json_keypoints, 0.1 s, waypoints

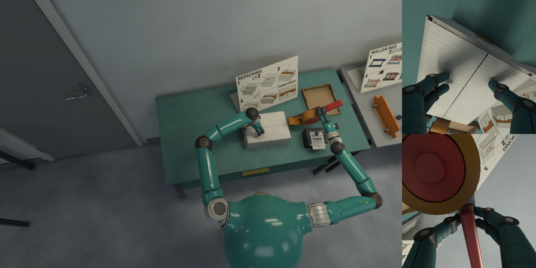R 647 -379 227, 98 18 -2, -9 59 81, 16, tips 0 -18 145, 12 14 146, -12 17 146. L 590 -13 123, 11 -25 -96, 84 54 -4, 69, tips 0 43 146, 12 -42 146, -12 -43 146. Base. Camera -78 268 1595, 39 3 -92, 1 -100 -3
{"right": {"points": [529.1, -400.6, 229.6, 648.6, -389.4, 212.2, 645.5, -368.3, 241.2], "thumb": [0.0, -17.9, 144.9], "index": [11.5, 14.0, 146.4], "middle": [-11.5, 16.7, 146.0]}, "left": {"points": [576.4, 17.2, 238.4, 627.4, 11.1, 121.2, 552.8, -36.5, 124.7], "thumb": [0.0, 43.2, 145.6], "index": [11.5, -41.9, 146.4], "middle": [-11.5, -43.0, 146.3]}, "base": [0.0, 0.0, 0.000]}

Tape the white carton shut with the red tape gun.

{"right": {"points": [524.0, -355.9, 279.7, 643.5, -344.5, 269.5, 640.9, -326.9, 280.6], "thumb": [0.0, 7.3, 132.4], "index": [11.5, -0.8, 140.3], "middle": [-11.5, -2.8, 138.0]}, "left": {"points": [577.3, 17.4, 226.3, 630.6, 13.3, 108.5, 549.2, -38.0, 112.9], "thumb": [0.0, 47.7, 146.1], "index": [11.5, -48.9, 147.4], "middle": [-11.5, -43.0, 146.4]}, "base": [-0.1, -0.4, -0.001]}
